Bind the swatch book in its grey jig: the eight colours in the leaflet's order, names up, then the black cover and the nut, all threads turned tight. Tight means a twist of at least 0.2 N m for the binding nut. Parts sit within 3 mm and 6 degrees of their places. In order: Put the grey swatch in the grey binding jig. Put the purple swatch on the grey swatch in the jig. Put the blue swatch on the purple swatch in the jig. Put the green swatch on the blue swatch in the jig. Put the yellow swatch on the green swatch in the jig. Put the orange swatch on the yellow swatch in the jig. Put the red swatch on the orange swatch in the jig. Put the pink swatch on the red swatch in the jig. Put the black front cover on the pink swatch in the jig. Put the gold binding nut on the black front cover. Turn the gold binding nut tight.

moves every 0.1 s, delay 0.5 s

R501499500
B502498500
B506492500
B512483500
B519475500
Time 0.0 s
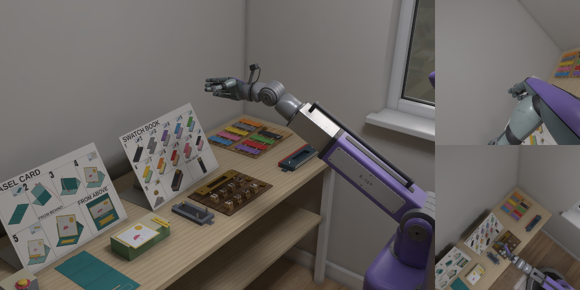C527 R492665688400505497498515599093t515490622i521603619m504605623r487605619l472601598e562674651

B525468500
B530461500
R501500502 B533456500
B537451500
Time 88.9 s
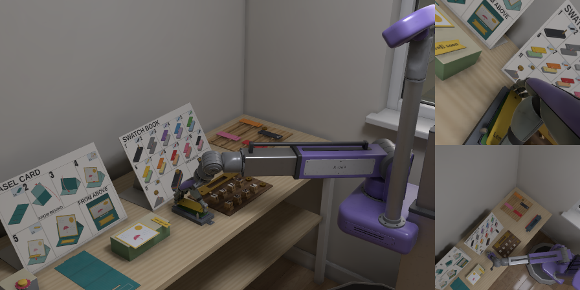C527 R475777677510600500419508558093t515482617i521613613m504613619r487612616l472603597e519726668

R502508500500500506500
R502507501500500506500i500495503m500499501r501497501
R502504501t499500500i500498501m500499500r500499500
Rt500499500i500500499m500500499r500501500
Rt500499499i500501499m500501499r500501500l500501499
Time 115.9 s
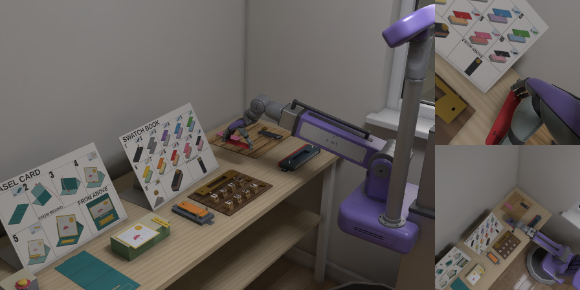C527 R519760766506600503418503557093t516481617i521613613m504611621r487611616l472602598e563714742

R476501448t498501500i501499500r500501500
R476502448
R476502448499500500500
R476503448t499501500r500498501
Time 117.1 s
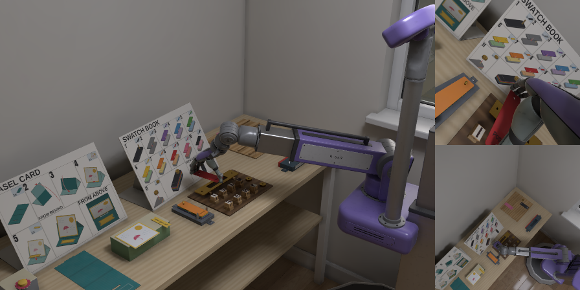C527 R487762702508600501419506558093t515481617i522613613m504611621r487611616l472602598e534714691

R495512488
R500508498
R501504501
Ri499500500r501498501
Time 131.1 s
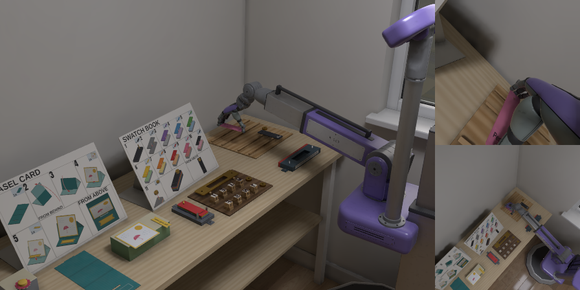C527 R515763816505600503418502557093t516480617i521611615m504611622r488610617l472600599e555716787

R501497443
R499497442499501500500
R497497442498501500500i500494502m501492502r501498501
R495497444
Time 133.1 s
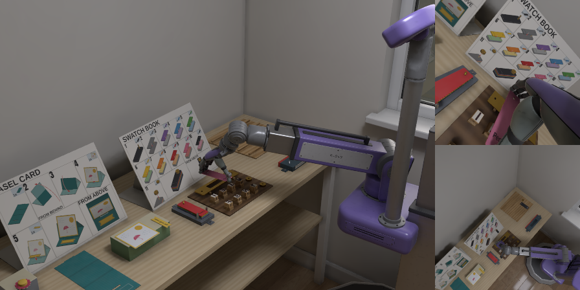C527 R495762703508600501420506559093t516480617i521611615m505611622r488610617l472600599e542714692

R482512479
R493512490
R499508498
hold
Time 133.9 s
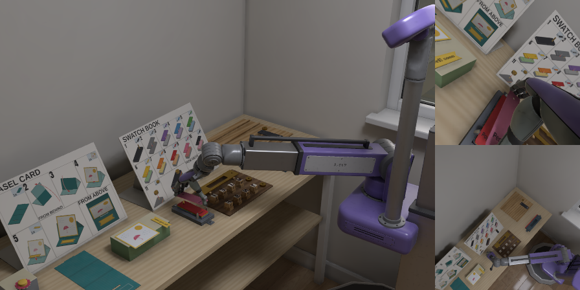C527 R475769677509600500420507559093t516480617i521611615m505611622r488610617l472600599e519719668

hold
R501499501
hold
hold
R501499501
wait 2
R500506501501500500500
R500512501502500500500
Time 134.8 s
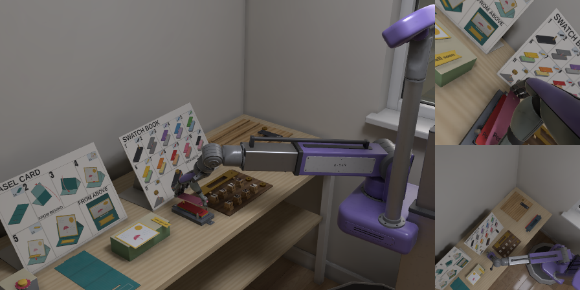C527 R475770677509600499420507559093t516480617i521611615m505611622r488610617l472600599e520721668

R500512501
R501508500
R501507500
R501506500
R501503501
R501501501
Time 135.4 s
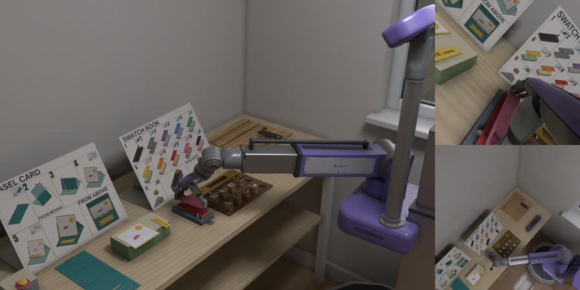C527 R474773677509600501420506559093t516480617i521611615m505611622r488610617l472600599e519723668

hold
R501500500
hold
hold
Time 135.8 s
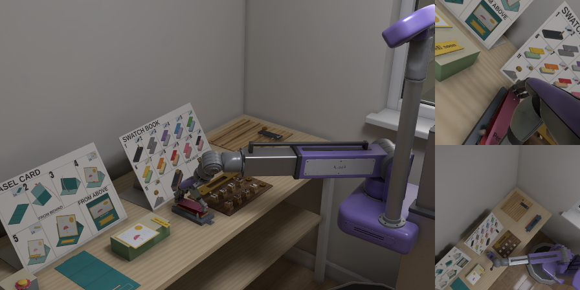C527 R474776677509600501420506559093t516480617i521611615m505611622r488610617l472600599e519726668

hold
R501501500501500502500
R501502500503500504500
R502503500504500505500
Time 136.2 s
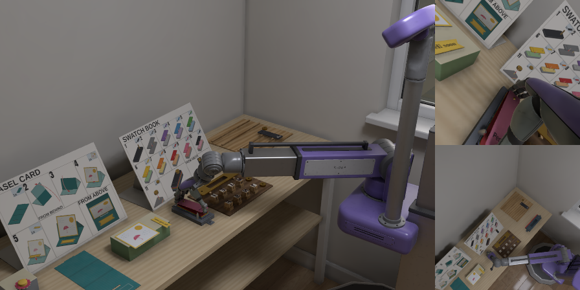C527 R474777677509600501420506559093t516480617i521611615m505611622r488610617l472600599e520727668

R502503500503500504500t499502501i500496502m500494502
R502503500502500503500t499501500i500499500m500498500r500499500
Rt500500499i500500499m500501500r500501500
Rt499500499i500501499m500501499r500501499l500501500
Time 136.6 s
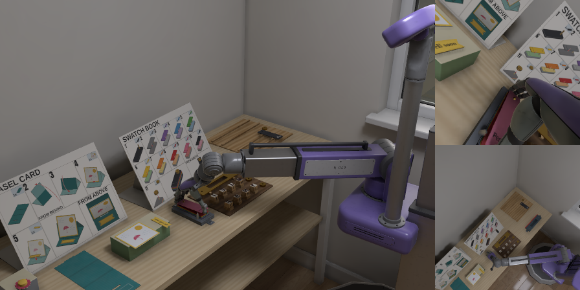C527 R474777677507600502420504560093t516480617i521611615m505611622r488610617l472600599e520727667

Rt500499499r500501499
Rt500498499i500501500m500500499r500501499l500502499
Rt500496498i500503498m500503498r500503498l500503498
Rt499493497i500507495m500507494r500507495l501505497
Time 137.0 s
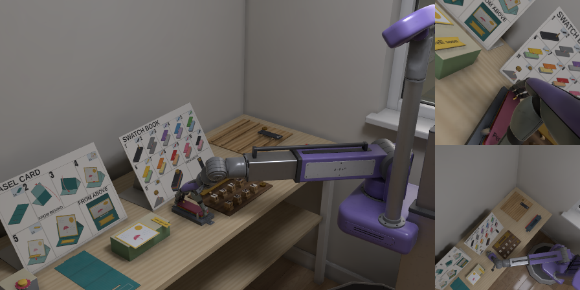C527 R475779677502600506420498559093t516480617i521612614m505611621r488610617l472600599e523730665

Rt499495498i500505496m499508493r500506496l500509494
Rt499499499i500502498m499504495r499505496l499511491
Ri500499501m499501499
Rt500501500
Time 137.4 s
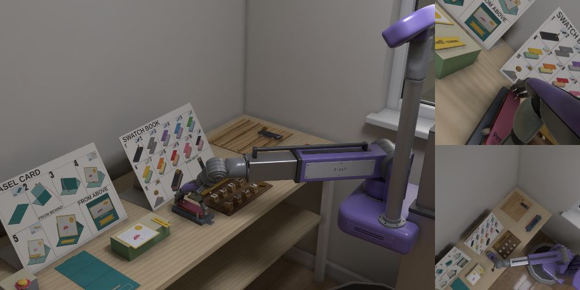C527 R475779677502600506420498559093t516478616i522613613m505613620r488612616l472601599e523730665

hold
Rm500499500
hold
hold
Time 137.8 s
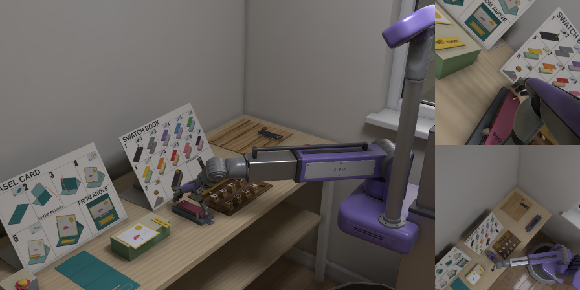C527 R475779677502600506420498559093t515476615i522618609m504620613r488619611l472612591e523730665

R500490501
R501480503
R507470512
R514466523
R521473537
R525485546
R527493550
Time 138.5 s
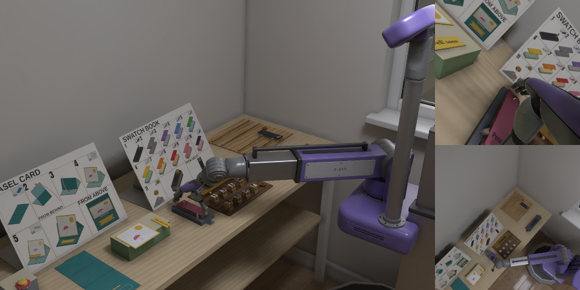C527 R475778677502600506420498560093t515477616i522617610m504619614r487620610l471614588e523729665

R527494550500500499500
R527494551
R528494551
R528495551500500500500
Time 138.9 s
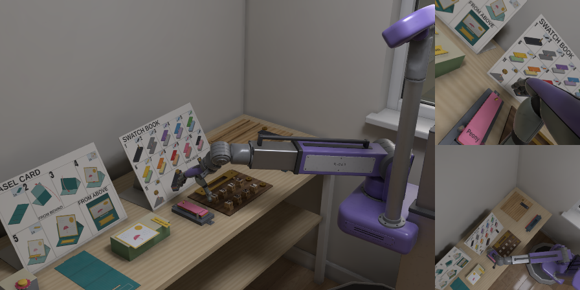C527 R479766686502600506420498559093t516477616i522617610m504619614r487620610l471614588e528720673

R527495551
R527496551
R528496552500500499500
R528496552500499499500
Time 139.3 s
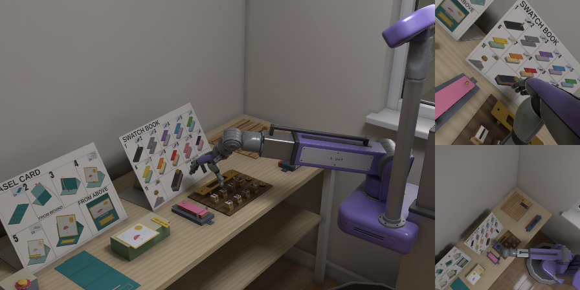C527 R490764706502600506419499559093t515477616i522617610m504619614r487620610l471614588e539718690

R527496552
R527497551
R527498551
R527498551500500500500
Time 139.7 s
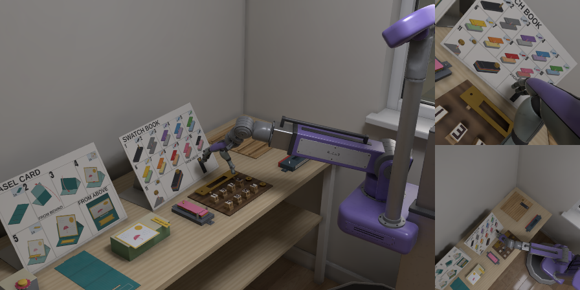C527 R501762726502600505419499559093t515477616i522617610m504619614r487620610l471614588e549717707

R527499551
R527499552500500499500
R527500552
R527500552500500499500
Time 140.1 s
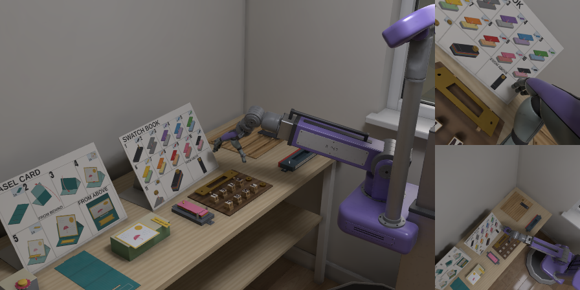C527 R512761747503600505419500558093t515477616i522617610m504619614r487620610l471614588e559716724

R527501551
R527501551
R526502552500500500500
R526502551500499500500
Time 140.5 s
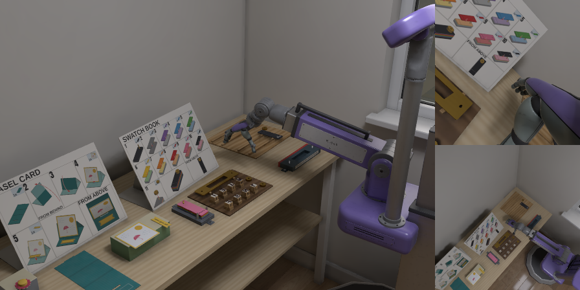C527 R523761768503600504418500558093t515477616i522617610m504619614r487620610l471614588e568716740

R526503552
R526504551
R526505551
R526505551
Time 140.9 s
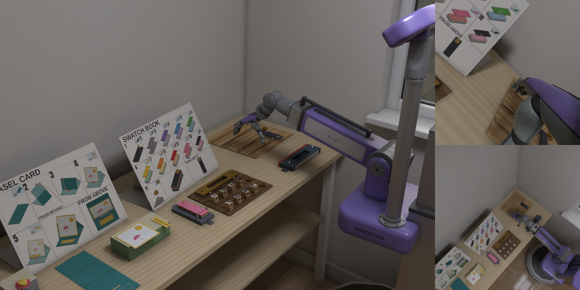C527 R534761789504600503418501558093t515477616i522617610m504619614r487620610l471614588e576716758

R526506551500500499500
R525509550
R523513547
R517522534
